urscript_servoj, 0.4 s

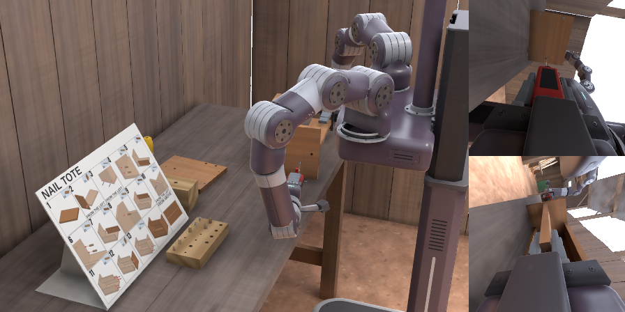R joints 56 80 26 60 -148 -102 -83, 271 -297 845, -5 100 0, 0 0 100, 20. L joints 59 76 20 102 -137 -74 75, 232 189 859, 17 -98 -5, -3 -6 100, 46. Torso joints 727. Base. Camera -168 1684 1663, 32 -85 -42, -93 -36 0
servoj([0.9778, 1.3947, 0.4584, 1.0452, -2.5904, -1.7766, -1.4462]) # right
rq_move(201) # right
servoj([1.0275, 1.3192, 0.3578, 1.7817, -2.3892, -1.2853, 1.3123]) # left
rq_move(130) # left
set_torso([0.727])
set_base([0.000, 0.000, 0.0000])

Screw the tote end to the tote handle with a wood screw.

servoj([0.9726, 1.3918, 0.4603, 1.0480, -2.5932, -1.7731, -1.4467]) # right
rq_move(254) # right
servoj([0.8828, 1.3731, 0.4112, 1.7831, -2.2909, -1.2630, 1.2408]) # left
rq_move(157) # left
set_base([0.000, 0.000, 0.0002])
